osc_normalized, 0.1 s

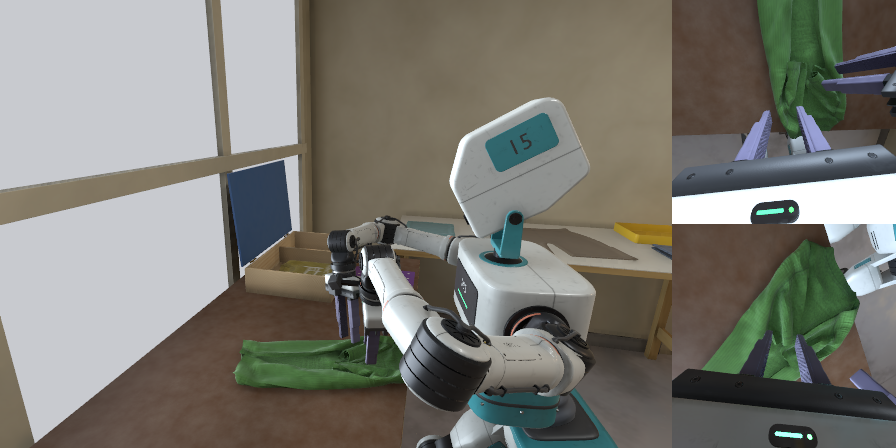R 420 -64 70, -11 17 -98, -66 72 20, 41. L 361 69 121, 4 -27 -96, 12 -95 28, 44. Base. Camera 356 815 631, 11 -96 -27, -99 -12 0

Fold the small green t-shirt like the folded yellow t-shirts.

[-0.002, 0.003, -0.017, 0.000, 0.000, 0.000, 0.36, 0.000, 0.000, 0.000, 0.000, 0.000, 0.000, 0.31, 0.000, 0.000, 0.000]
